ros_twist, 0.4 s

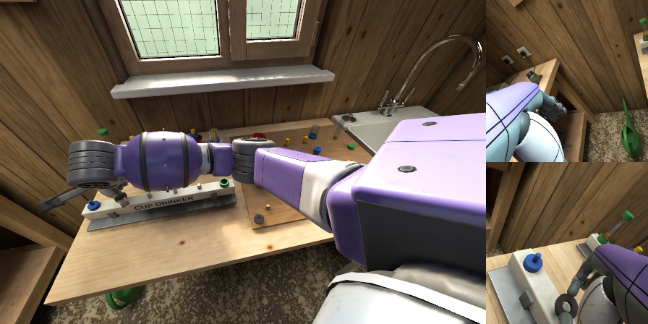R 578 -6 69, 0 -1 -100, 100 0 0, 13, tips 16 27 107, 17 65 109, 6 45 63, -10 43 55. L 400 361 341, 0 0 -100, -100 0 0, 96, tips 15 12 123, 21 -106 124, 4 -106 125, -13 -107 122. Base. Head -44 44. Camera 147 -57 474, 52 -50 -70, -69 -72 0

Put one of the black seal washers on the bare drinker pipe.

right_twist: {linear: {x: 0.000, y: -0.001, z: -0.023}, angular: {x: 0.01, y: 0.00, z: 0.00}}
right_gripper: {position: 0.000}
right_thumb: {thumb_x: 0.000, thumb_y: 0.000, thumb_z: 0.000}
right_index: {index_x: 0.000, index_y: 0.000, index_z: 0.000}
right_middle: {middle_x: 0.000, middle_y: 0.000, middle_z: 0.000}
right_ring: {ring_x: 0.000, ring_y: 0.000, ring_z: 0.000}
left_twist: {linear: {x: 0.000, y: 0.000, z: 0.000}, angular: {x: 0.00, y: 0.00, z: 0.00}}
left_gripper: {position: 0.096}
left_thumb: {thumb_x: 0.000, thumb_y: 0.000, thumb_z: 0.000}
left_index: {index_x: 0.000, index_y: 0.000, index_z: 0.000}
left_middle: {middle_x: 0.000, middle_y: 0.000, middle_z: 0.000}
left_ring: {ring_x: 0.000, ring_y: 0.000, ring_z: 0.000}
cmd_vel: {linear: {x: 0.000, y: 0.000}, angular: {z: 0.000}}
head: {pan: 0.00, tilt: 0.00}
